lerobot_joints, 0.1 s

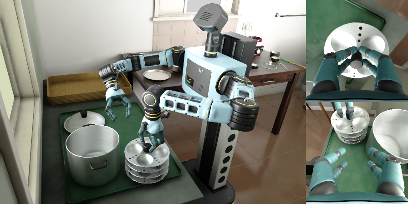R joints 74 32 -67 86 -74 67 -134, 527 13 169, 0 74 -68, 100 0 0, 50, tips 19 -33 131, 19 33 131, -19 33 131, -19 -33 131. L joints 103 52 -98 103 -82 90 155, 478 218 138, 0 0 -100, -26 97 0, 2, tips 19 12 128, 19 -7 126, -19 -22 131, -19 21 131. Torso joints 588. Base. Camera 848 902 767, -41 -77 -49, -89 45 4
{"right_j1.pos": 74.3, "right_j2.pos": 31.8, "right_j3.pos": -67.2, "right_j4.pos": 85.8, "right_j5.pos": -73.5, "right_j6.pos": 66.6, "right_j7.pos": -133.8, "right_grip.pos": 45, "right_thumb_x.pos": 18.6, "right_thumb_y.pos": -33.2, "right_thumb_z.pos": 131.3, "right_index_x.pos": 18.6, "right_index_y.pos": 33.3, "right_index_z.pos": 131.2, "right_middle_x.pos": -18.6, "right_middle_y.pos": 32.8, "right_middle_z.pos": 130.9, "right_ring_x.pos": -18.6, "right_ring_y.pos": -32.7, "right_ring_z.pos": 131.1, "left_j1.pos": 102.6, "left_j2.pos": 51.8, "left_j3.pos": -97.8, "left_j4.pos": 102.6, "left_j5.pos": -82.1, "left_j6.pos": 90.1, "left_j7.pos": 155.4, "left_grip.pos": 2, "left_thumb_x.pos": 18.6, "left_thumb_y.pos": 11.5, "left_thumb_z.pos": 128.2, "left_index_x.pos": 18.6, "left_index_y.pos": -6.8, "left_index_z.pos": 126.4, "left_middle_x.pos": -18.6, "left_middle_y.pos": -22.4, "left_middle_z.pos": 131.1, "left_ring_x.pos": -18.6, "left_ring_y.pos": 20.6, "left_ring_z.pos": 130.7, "t1.pos": 587.6, "forward.pos": 0.0, "left.pos": 0.0, "turn_left.pos": 0.0}

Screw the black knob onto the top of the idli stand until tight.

{"right_j1.pos": 74.3, "right_j2.pos": 31.8, "right_j3.pos": -67.2, "right_j4.pos": 85.8, "right_j5.pos": -73.5, "right_j6.pos": 66.6, "right_j7.pos": -133.8, "right_grip.pos": 45, "right_thumb_x.pos": 18.6, "right_thumb_y.pos": -33.3, "right_thumb_z.pos": 131.3, "right_index_x.pos": 18.6, "right_index_y.pos": 33.0, "right_index_z.pos": 131.6, "right_middle_x.pos": -18.6, "right_middle_y.pos": 33.2, "right_middle_z.pos": 130.9, "right_ring_x.pos": -18.6, "right_ring_y.pos": -33.1, "right_ring_z.pos": 131.1, "left_j1.pos": 102.3, "left_j2.pos": 53.2, "left_j3.pos": -97.4, "left_j4.pos": 103.2, "left_j5.pos": -82.3, "left_j6.pos": 90.4, "left_j7.pos": 132.7, "left_grip.pos": 19, "left_thumb_x.pos": 18.6, "left_thumb_y.pos": 19.3, "left_thumb_z.pos": 131.6, "left_index_x.pos": 18.6, "left_index_y.pos": -18.9, "left_index_z.pos": 131.4, "left_middle_x.pos": -18.6, "left_middle_y.pos": -17.9, "left_middle_z.pos": 130.7, "left_ring_x.pos": -18.6, "left_ring_y.pos": 19.2, "left_ring_z.pos": 131.5, "t1.pos": 587.6, "forward.pos": 0.0, "left.pos": 0.1, "turn_left.pos": 0.0}
